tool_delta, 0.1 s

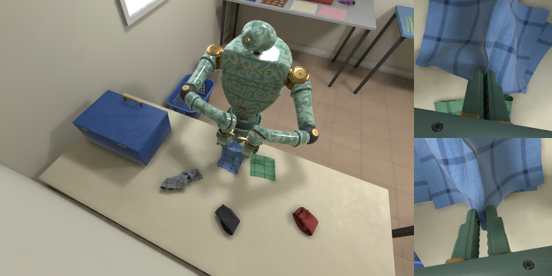R 109 888 548, 4 100 -3, -47 0 -88, 10. L 202 886 498, -16 98 9, 45 -1 89, 3. Base. Camera 960, 1 83 56, 100 -1 0

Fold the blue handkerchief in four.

R500500504500500500497 L499500504500500500501 B500500500
